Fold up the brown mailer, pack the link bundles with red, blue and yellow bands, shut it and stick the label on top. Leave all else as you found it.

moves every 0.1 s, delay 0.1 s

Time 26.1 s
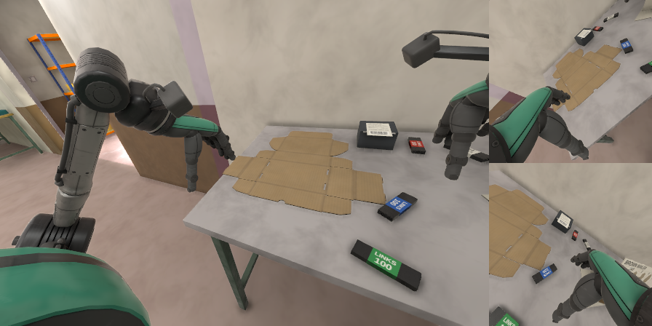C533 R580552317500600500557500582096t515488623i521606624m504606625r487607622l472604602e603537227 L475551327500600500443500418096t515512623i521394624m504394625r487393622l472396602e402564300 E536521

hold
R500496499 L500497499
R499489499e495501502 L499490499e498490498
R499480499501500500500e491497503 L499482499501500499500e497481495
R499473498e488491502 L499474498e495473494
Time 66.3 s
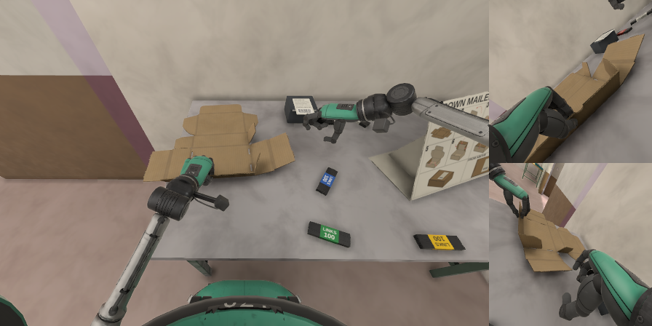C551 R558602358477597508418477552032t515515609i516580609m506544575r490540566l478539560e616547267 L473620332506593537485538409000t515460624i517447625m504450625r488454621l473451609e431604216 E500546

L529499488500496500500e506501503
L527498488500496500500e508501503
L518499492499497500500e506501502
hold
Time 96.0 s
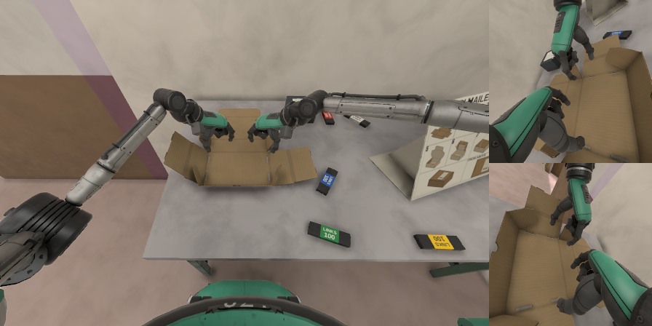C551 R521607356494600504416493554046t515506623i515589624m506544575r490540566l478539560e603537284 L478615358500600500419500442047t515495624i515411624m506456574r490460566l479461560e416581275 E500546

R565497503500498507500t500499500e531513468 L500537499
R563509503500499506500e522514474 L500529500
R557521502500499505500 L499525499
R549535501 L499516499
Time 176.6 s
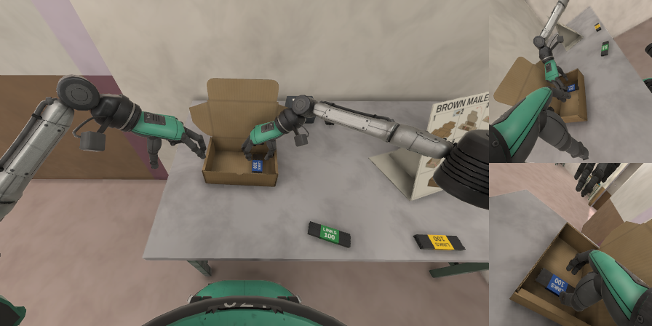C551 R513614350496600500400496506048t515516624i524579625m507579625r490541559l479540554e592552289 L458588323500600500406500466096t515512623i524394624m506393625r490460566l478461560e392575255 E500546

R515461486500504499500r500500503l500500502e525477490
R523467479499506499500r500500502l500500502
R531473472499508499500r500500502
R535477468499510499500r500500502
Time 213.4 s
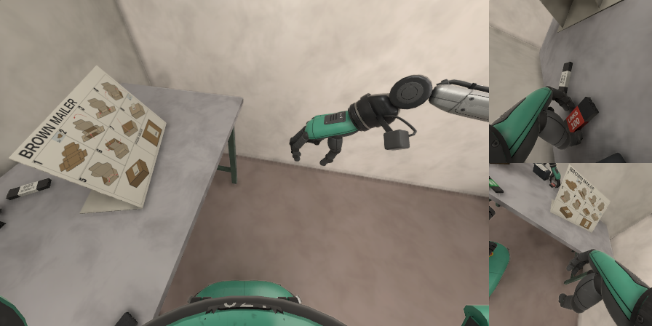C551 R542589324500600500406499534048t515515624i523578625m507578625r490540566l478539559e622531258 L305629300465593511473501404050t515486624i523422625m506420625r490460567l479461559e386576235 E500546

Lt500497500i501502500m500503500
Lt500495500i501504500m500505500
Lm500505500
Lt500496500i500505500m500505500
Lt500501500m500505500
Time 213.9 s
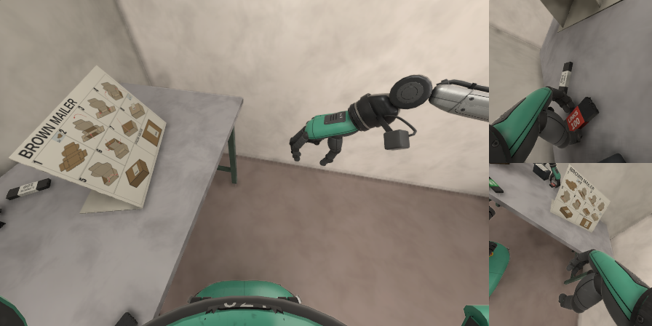C551 R542589324500600500406500534048t515515624i523578625m507578625r490540566l478539559e622531258 L305629301465593511474501404044t515482624i524422625m506425625r490460567l479461559e386576235 E500546

Lm500505500
Lm500505500
Lm500505500
Lm500505500
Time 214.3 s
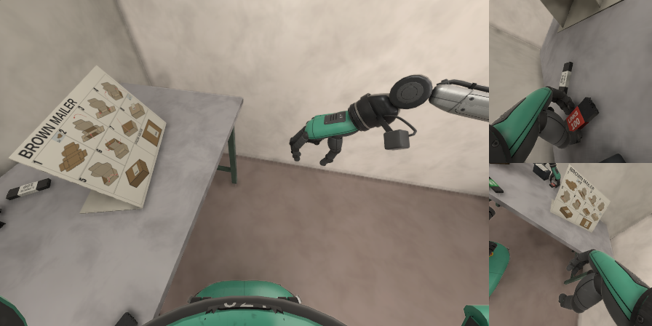C551 R542589324500600500406500534048t515515624i523578625m507578625r490540566l478539559e622531258 L305629301465593511474502404041t515483624i523423625m506432625r490460567l479461559e386576235 E500546

Li501500500m500502500
Lt501487498i500506499m500505498r500500498
Lt502474494i499512498m500510495r500500497l500499498
L500503498t503465490i499518497m499515493r500500497l501500497
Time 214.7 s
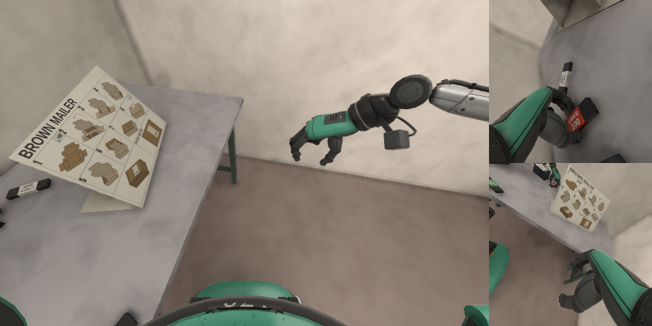C551 R542589324500600500406500534048t515515624i523578625m507578625r490540566l478539559e622531258 L305629301465593511474501404039t515482624i523422625m506434625r490460566l479461559e386576235 E500546

L500492499t502468490i499513498m499517493r500500497l501500497
L501478500t502468489i500509498m499522491r500500497l501500498
L504459501t501472491i500509498m499521492r500500497l500500498
L510446500t500472491i499511497r500500497l500500498
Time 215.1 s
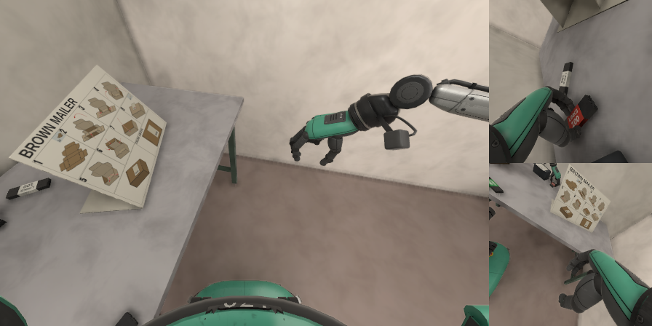C551 R542589324500600500406500534048t515515624i523578625m507578625r490540566l478539559e623531257 L306625300466593510473500404030t517476624i523429625m506433626r490460562l479461555e386576232 E500546

L520438500500501500500t501471490i499512497m499521490r500500497l500500498
L529437501500502499500t501470490r500499497l500499498
L535439504500502498500
L538442507500503498500
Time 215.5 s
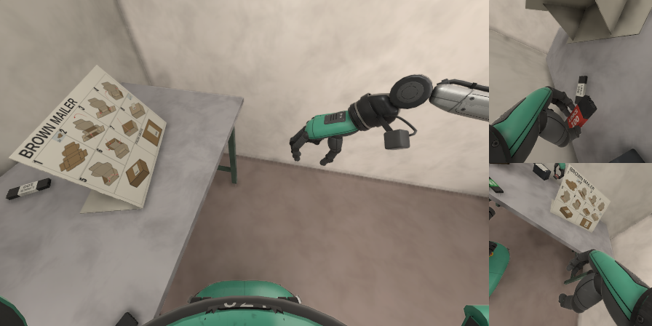C551 R542589324500600500406500534048t515515624i523578625m507578625r490540566l478539559e623531258 L315601300466593510472500404029t516476624i523429625m504434626r490460558l479460553e386577225 E500546

L541444510500504498500r500499499l500499499
L544445512500505498500
L547448515500506497500
L549452517499507497500t501470490r499499499l500499499
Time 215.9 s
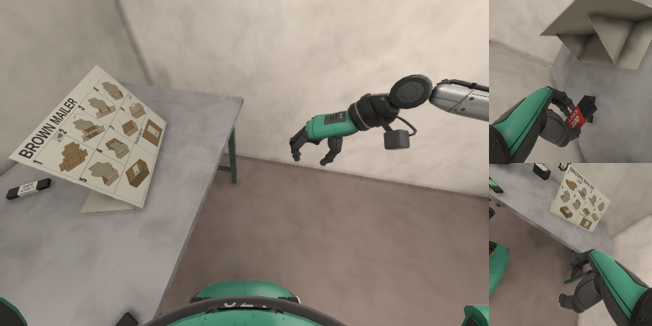C551 R542589324500600500406500534048t515515624i523578625m507578625r490540566l478539559e623531258 L330582303468594511467500406029t516476624i523429625m504434626r490459557l478459552e386576224 E500546

L552458520499508496500
L555464522499509496500
L559471523499510495500
L562478523499511495500
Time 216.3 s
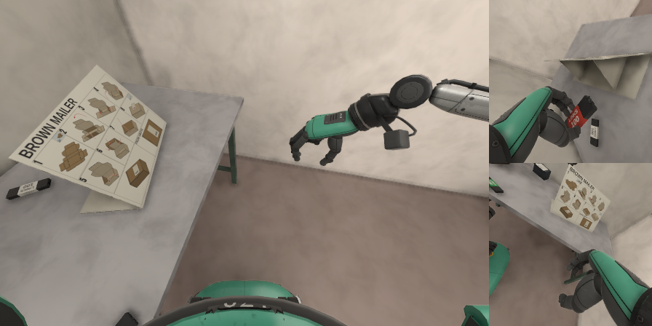C551 R542589324500600500406500534048t515515624i523578625m507578625r490540566l478539559e623531258 L350566311473595513457500410029t516476624i523429625m504434626r490458556l478458551e383571229 E500546

L564486522499512495500e494490510
L565493521498512495500
L565501520498513495500
L566506518498513495500
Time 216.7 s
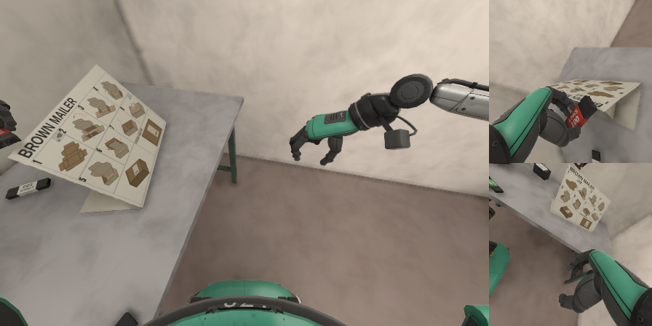C551 R542589324500600500406500534048t515515624i523578625m507578625r490540566l478539559e623531258 L379560321481597513442500419029t516476624i523429625m504434626r490458556l478458551e380566234 E500546

L566512515497514495500t500471490r500499499
L566516513497514495500t500470490i499513497m501524489
L565519510497514495500t503468488m501522490
L565522507497514495500
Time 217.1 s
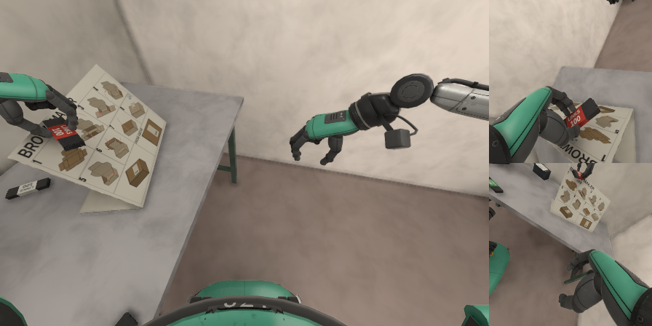C551 R542588324500600500406500534048t515515624i523578625m507578625r490540566l478539559e623531257 L405566326489599511427499431026t515474624i524433625m504433627r490457556l478458551e380564239 E500546

L565524503496514496500
L565526501496514496500i498514496m501524489
L564527498496514496500
L563528495496515496500
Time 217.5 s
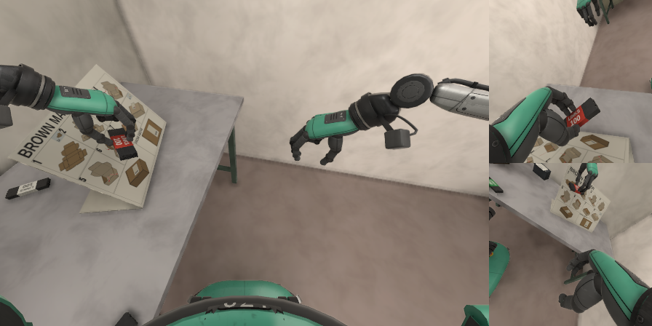C551 R542589324500600500406500534048t515515624i523578625m507578625r490540566l478539559e623531258 L431577327495600506416499446026t515473623i524433625m506432628r490457556l478458551e383568247 E500546

L563527493496515496500t504470489m498526488
L559525492496514497500
L539516494498509498500
hold
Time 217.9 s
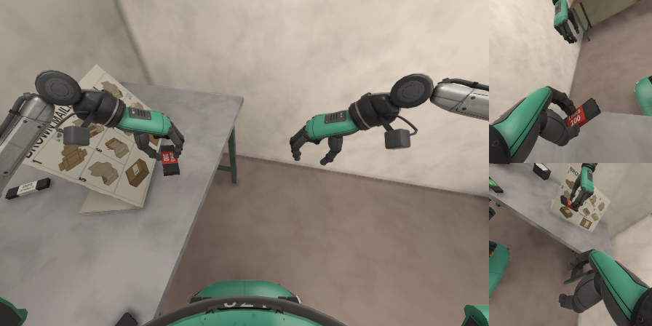C551 R542589324500600500406500534048t515515624i523578625m507578625r490540566l478539559e622531257 L455588325499600500407499464025t515473624i523433625m506432628r490457556l478458551e391575255 E500546

L501499499500501499500
L499498499t505470488m499525487
hold
hold
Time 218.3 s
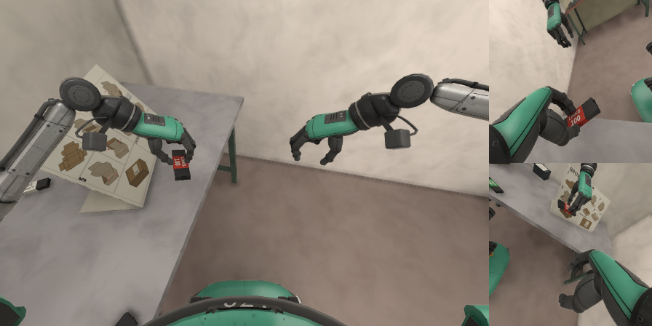C551 R542588324500600500406500534048t515515624i523578625m507578625r490540566l478539559e623531258 L457589324500600500406500466025t516473624i523433625m507432628r490457556l478458551e392575255 E500546

hold
hold
L500498499
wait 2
L500498500t505470489i498512496m497526486
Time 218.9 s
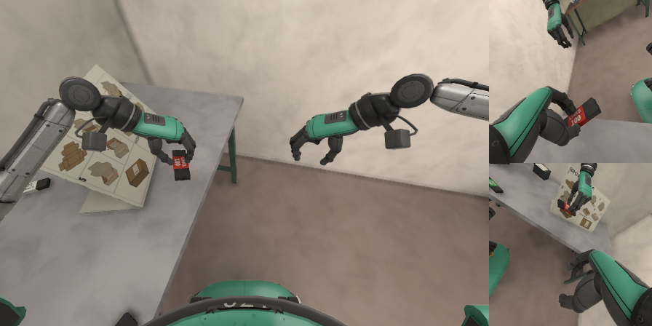C551 R542589324500600500406500534048t515515624i523578625m507578625r490540566l478539559e623531257 L457589324500600500406500465025t516473624i524433625m508432628r490457556l478458551e392575255 E500546

hold
B499499503
Lt502469488i500515495m505520490 B498497511
Lt500473489i499520494m503507498 B497494524
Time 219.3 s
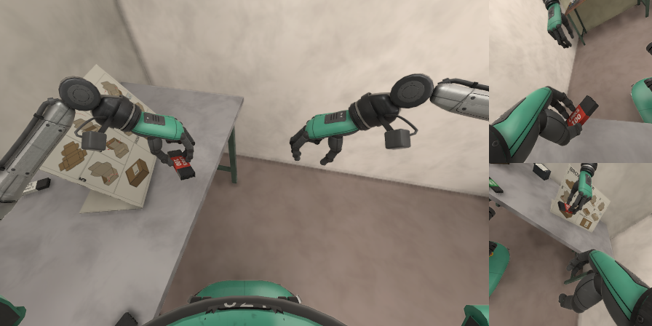C551 R542589324500600500406500534048t515515624i523578625m507578625r490540566l478539559e623531257 L457589324500600500406500465014t519468623i523428626m502449620r490457556l478458551e392575255 E500546

L501500499t499488495i499512497 B496491538
Li499509498m500503501 B495488551
L500499500t496516508i501497502m501492507r500503511l501503509 B500500498
Lt496514508i501499502m501494507
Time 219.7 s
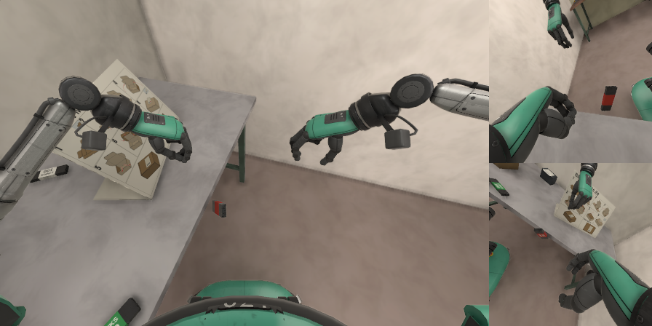C551 R542589324500600500406500534048t515515624i523578625m507578625r490540566l478539559e623531258 L457589324500600500406500465000t519448616i523441623m505456618r490457556l478458551e392575255 E500546

Lt497510506i500500501r500501508
Lt498502503i500503501
Lt499497501i500504500
Lt499496500i500505500
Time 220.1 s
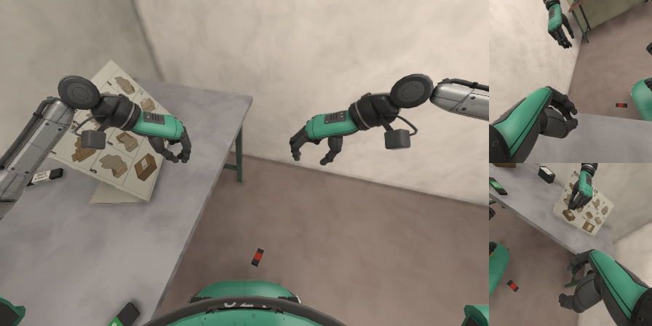C551 R542589324500600500406500534048t515515624i523578625m507578625r490540566l478539559e623531257 L457588324500600500406500465000t516460624i524441626m506450626r490460566l479461560e392575255 E500546

Li500506500
Li500505500
L499501501t500493498i499503499m500504498
Lt502481492i498508496m499509495r500500497l500499498
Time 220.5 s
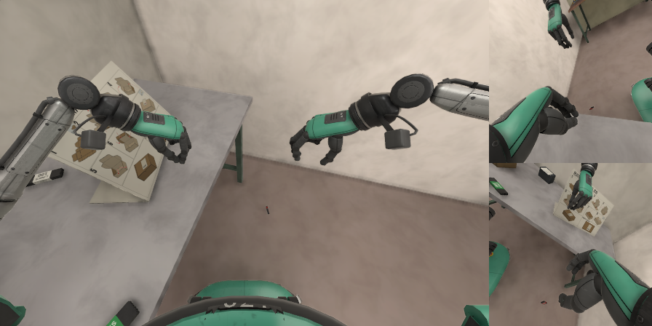C551 R542589324500600500406500534048t515515624i523578625m507578625r490540566l478539559e622531258 L456588324500600500406500465000t515458625i524447626m506449626r490460566l479461560e391575256 E500546

Lt503471486i497512494m498514492l501500497
Lt504468483i496514493m498516490r500500497l501500497
Li496514493r500500497l501500497
Lt503472483i497514493m497513491r500500497
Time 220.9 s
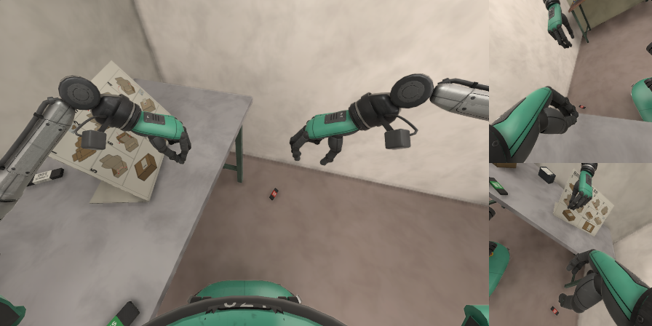C551 R542589324500600500406500534048t515515624i523578625m507578625r490540566l478539559e622531258 L457588325500600500406500465000t516453623i522447625m506451625r490460563l479461557e392575256 E500546

Lt504473483i499515493m498512492r500500497l500500498
Lt503474483i498514493m497512492r500499497l500500498
Lt501480488i497510496m496509495l500499498
Lt500488493i496503499m496505498r500499497l500499498 B501499500
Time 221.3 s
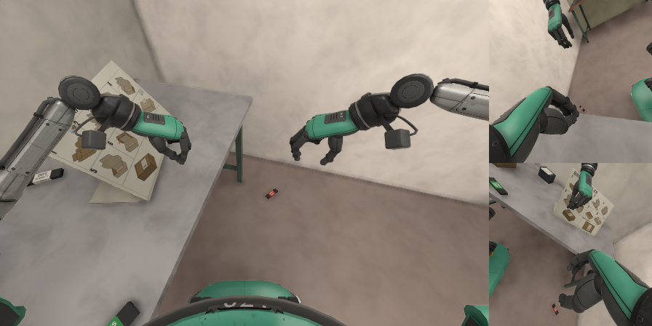C551 R542589324500600500406500534048t515515624i523578625m507578625r490540566l478539559e623531258 L457588324500600500406500465000t518452622i527449624m508451624r490460560l479461554e392575256 E500546

Lt499499498i498499500m499500500l500499498 B503498499
Lt500511503i500497501m501493503r500499497l500499498 B506496499
Li500498501m501494503r500499499l500499499 B509494498
Lr500499501l500500501 B513492498
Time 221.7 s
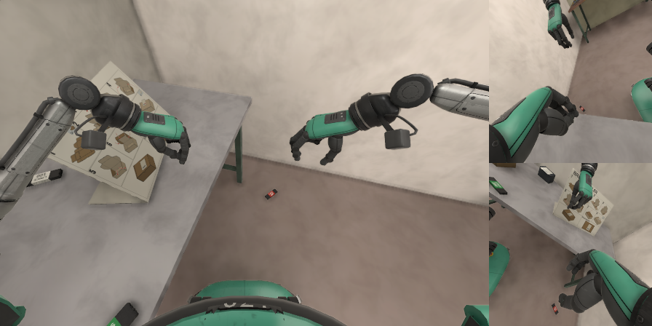C551 R542588324500600500406500534048t515515624i523578625m507578625r490540566l478539559e623531258 L457588325500600500406500465000t516447618i525446625m504454623r490459556l478459551e392575256 E500546

Li500499501r500500503l501501503 B516490497
B519488496
Lr500500502 B521486496
Ll500500501 B524484495
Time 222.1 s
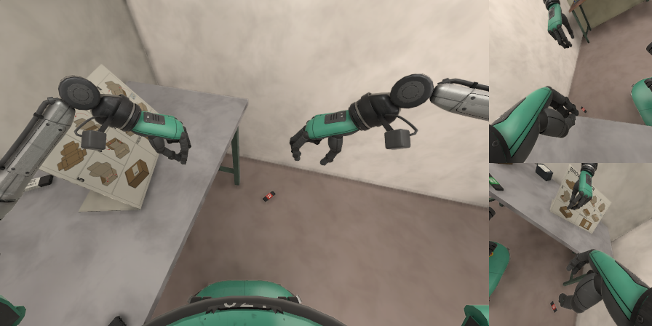C551 R542588324500600500406500534048t515515624i523578625m507578625r490540566l478539559e624531259 L457588325500600500406500465000t516453620i525444627m505451625r490458559l479460554e393575257 E500546

Li500501499r500500501 B526482495
Li499502499l500500501 B529481494
Lt499494498i498505498m500504498r500500501 B532479494
Li498505498r499499498l500499498 B534478493
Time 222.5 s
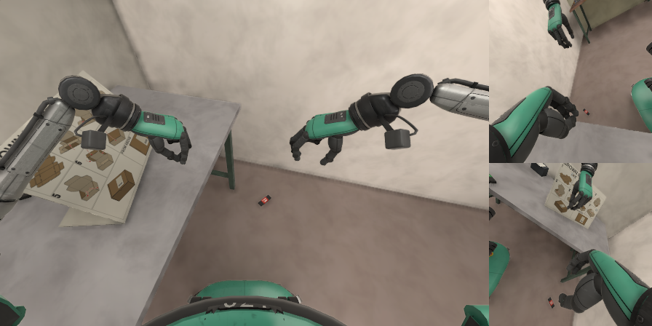C551 R542588324500600500406500534048t515515624i523578625m507578625r490540566l478539559e624531259 L457588325500600500406500465000t516455621i525446626m505450625r490458560l479460555e393575258 E500546

Lt498502501i500501500m501500500 B536476493
B538475492
Lt499502501i500501500r500501501l501501501 B540473492
B542472492
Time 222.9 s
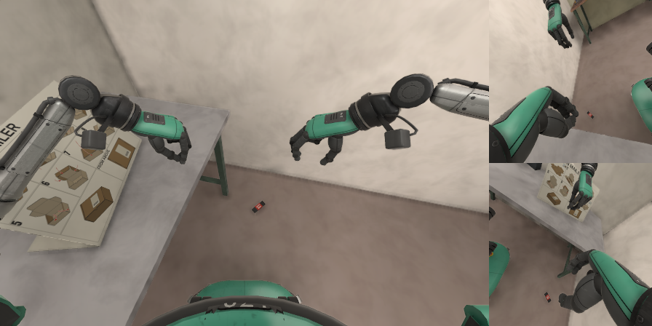C551 R542588324500600500406500534048t515515624i523578625m507578625r490540566l478539559e623531258 L457588325500600500406500465000t515454621i525446626m505450625r490458558l478459553e392575256 E500546

Li499501499 B543471492
Lm499500500r500500501l500500501 B544471491
B545470491
B547469491
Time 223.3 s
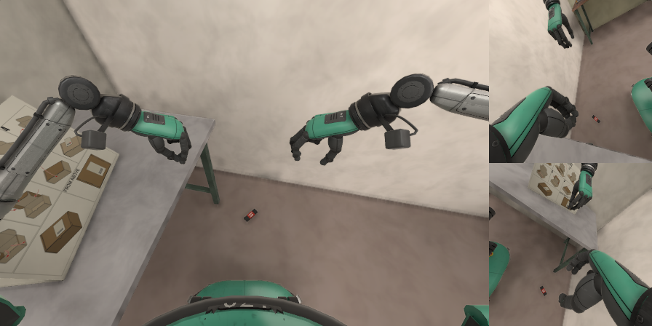C551 R542589324500600500406500534048t515515624i523578625m507578625r490540566l478539559e622531257 L457588324500600500406500465000t516454621i524446625m505450625r490459560l479460554e392575255 E500546

Li499502500 B548468491
B548468490
Li499502499 B548468490
B549468490
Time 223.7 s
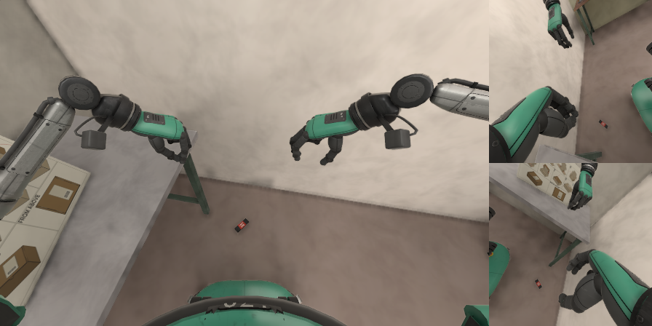C551 R542589324500600500406500534048t515515624i523578625m507578625r490540566l478539559e624531259 L457588324500600500406500465000t515455621i524446626m504450626r490458560l478460555e393575258 E500546

Li500502499 B549468491
B548468491
Lm501501499 B548468491
L500499499 B547469490
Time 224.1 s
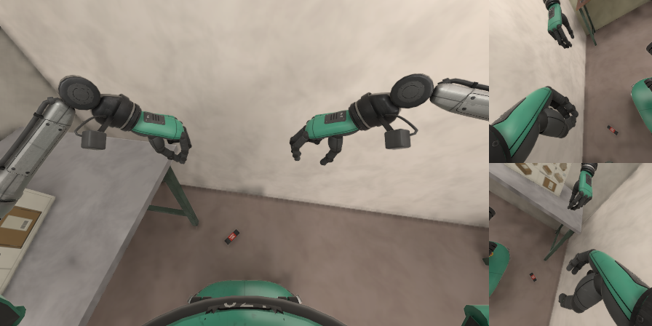C551 R542589324500600500406500534048t515515624i523578625m507578625r490540566l478539559e623531257 L457588324500600500406500465000t515455621i524446625m504450626r490458560l478460555e392575255 E500546

B547469490
B545470491
B545470492
B543471492
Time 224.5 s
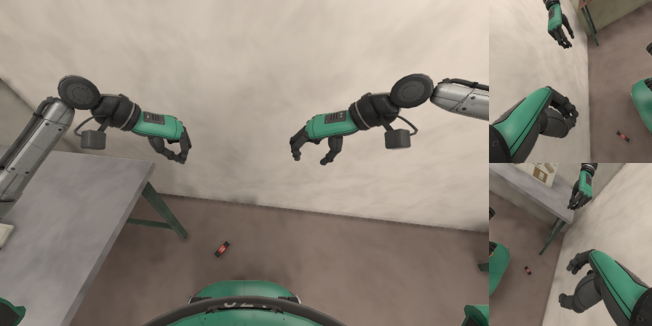C551 R542589324500600500406500534048t515515624i523578625m507578625r490540566l478539559e623531258 L457588324500600500406500465000t515455621i524446625m505450625r490458560l478460555e392575255 E500546

B542472491
B540474492
B538475492
Lm499500500 B536476493
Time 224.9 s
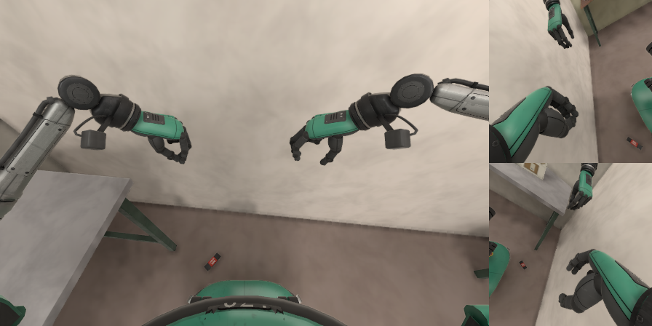C551 R542589324500600500406500534048t515515624i523578625m507578625r490540566l478539559e622531257 L456588324500600500406500465000t515455621i524446625m505450625r490458560l478460555e391575255 E500546

B534478493
B531480494
B529481494
B526482495
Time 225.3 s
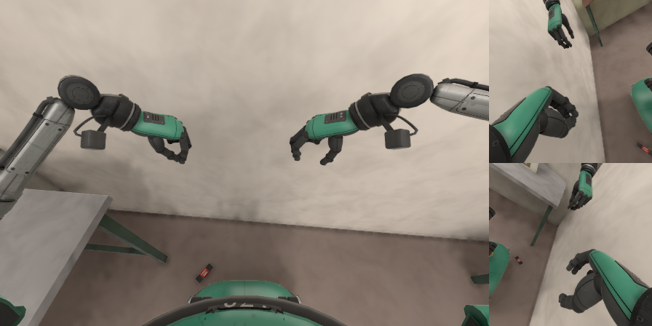C551 R542589324500600500406500534048t515515624i523578625m507578625r490540566l478539559e622531257 L456588324500600500406500465000t515455621i524446625m504450625r490458560l478460555e391575255 E500546

Lm501501500 B524484495
B521486496
B519488496
B515490497
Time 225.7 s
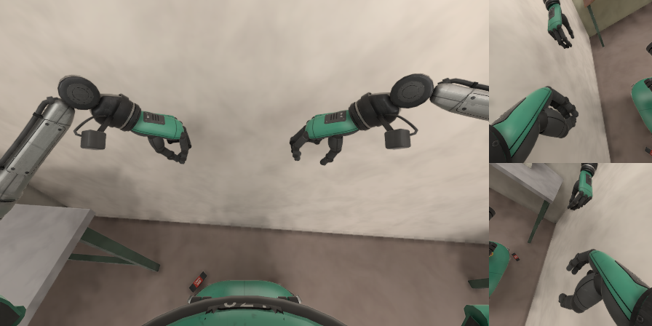C551 R542589324500600500406500534048t515515624i523578625m507578625r490540566l478539559e622531257 L456588324500600500406500465000t515455621i524447625m505450626r490458560l478460555e391575255 E500546

B512492498
B509494499
B507496499
hold
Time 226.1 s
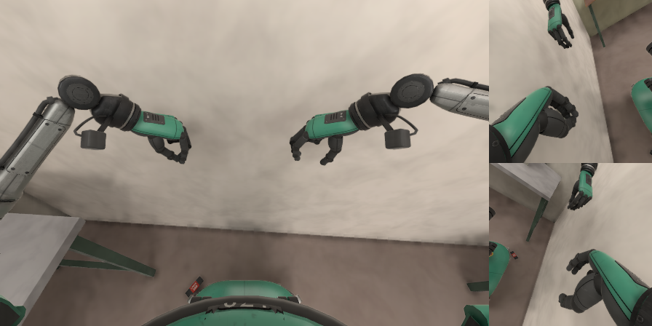C551 R542589324500600500406500534048t515515624i523578625m507578625r490540566l478539559e622531257 L457588324500600500406500465000t515455621i524447625m505450626r490458560l478460555e391575255 E500546

hold
hold
hold
hold
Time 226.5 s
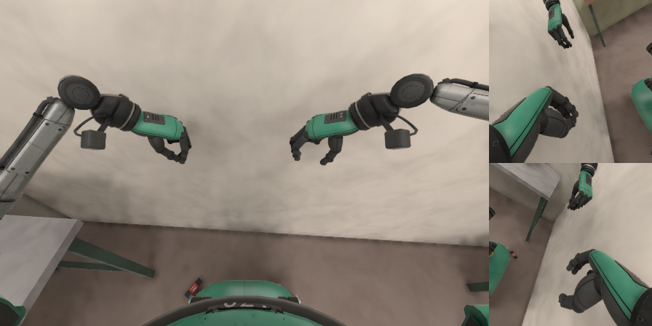C551 R542588324500600500406500534048t515515624i523578625m507578625r490540566l478539559e623531258 L457588324500600500406500465000t515455621i524447625m505450626r490458560l478460555e392575256 E500546

hold
hold
hold
hold
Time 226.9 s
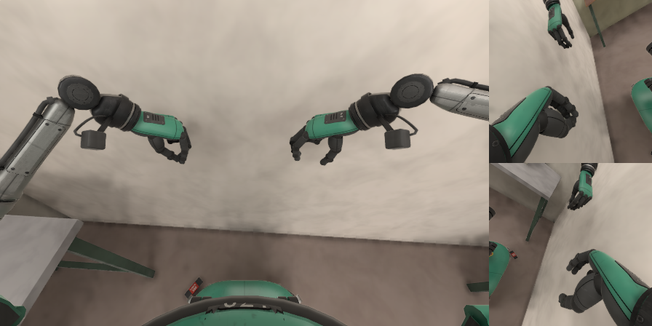C551 R542589324500600500406500534048t515515624i523578625m507578625r490540566l478539559e622531257 L457588324500600500406500465000t515455621i524447625m505450626r490458560l478460555e392575255 E500546

L493523489497487502500t499503501i499500500m499498500
L486546479493474505500t498519504i501485503m501483504r500500502l501500502
L482558472491467506500t498544504i502466503m501462504r500501504l501501504
L482557473492467506500t500553499i502456499m501453500r500501505
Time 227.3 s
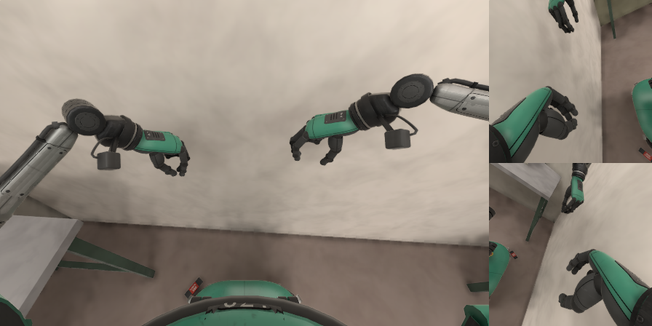C551 R542589324500600500406500534048t515515624i523578625m507578625r490540566l478539559e623531258 L452603318496600491420492440030t514475626i525430629m506431630r490459562l479460557e387575243 E500546

L483558473492467506500i499467497r500501503e495503459
L483558474492467506500i498481496m500480496r500500502l500500502
L483557475492467506500r500500501l500500501
L483556475492467505500t500502500
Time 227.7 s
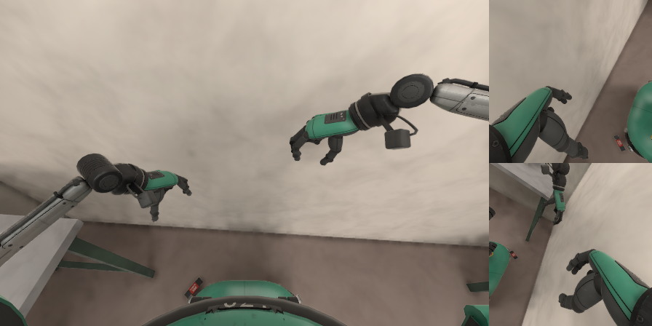C551 R542589324500600500406500534048t515515624i523578625m507578625r490540566l478539559e622531258 L445627307495597478457478413096t514513622i524395625m506395626r490460566l479461560e386577228 E500546

L484555476491467504500
L485554478491467503500i500499500
L486552482492467501500t501498501
L488550484493467499500m500500499
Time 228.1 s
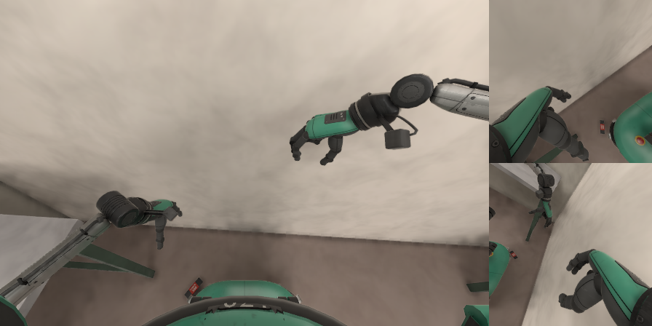C551 R542589324500600500406500534048t515515624i523578625m507578625r490540566l478539559e623531258 L439649298506594466501466406096t515513623i524395624m506394626r490460566l479461560e393584218 E500546

L489547487493467496500
L490546488493467495500
L491545489494467494500
L492544490494467494500
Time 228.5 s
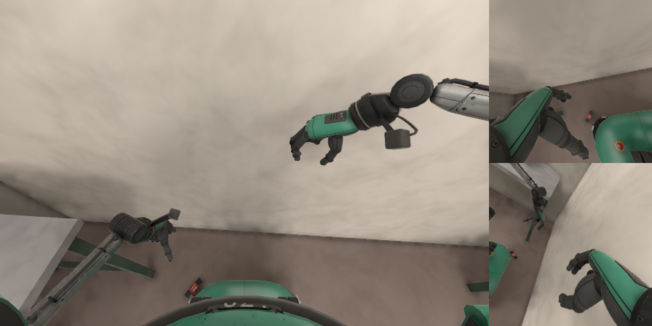C551 R542589324500600500406500534048t515515624i523578625m507578625r490540566l478539559e623531258 L436666293526590465536457417096t515512623i524395625m506394625r490460566l479461560e401589213 E500546

L492543490494467493500
L493543491495467493500
L493543490495467493500
L493543489495467493500
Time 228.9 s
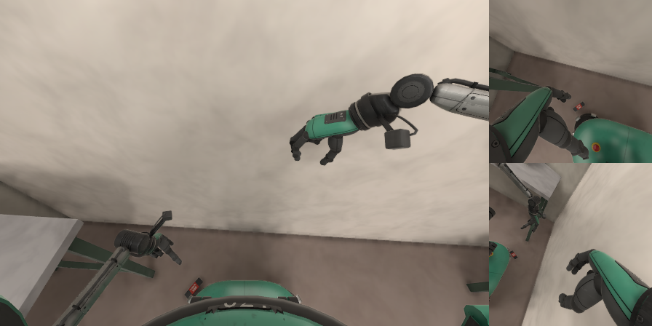C551 R542589324500600500406500534048t515515624i523578625m507578625r490540566l478539559e623531258 L434683290550583476564446445096t515512623i524395625m506394625r490460566l479461560e412596209 E500546

L493543489495467493500
L493543490494467493500
L494543490494467493500
L494543489494467494500
